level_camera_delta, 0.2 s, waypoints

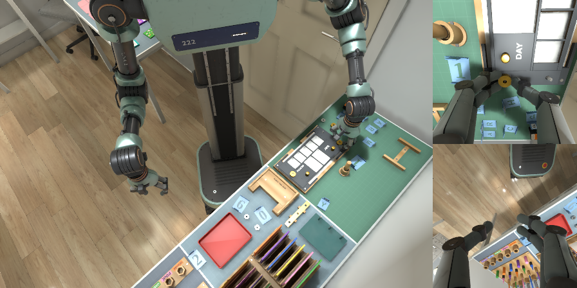R -297 866 323, 0 100 0, 99 0 12, 41, tips 0 -30 145, 12 28 147, -12 28 147. L 408 1025 566, 0 100 0, -62 0 78, 14, tips 0 18 145, 12 -14 147, -12 -12 146. Base. Camera 1069, -8 87 49, 100 10 0

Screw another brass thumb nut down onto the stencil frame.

R500500500500500500501t500500500i500500500m500500500 L500500500500553500486t500494498i500507498m500505498 B500500500
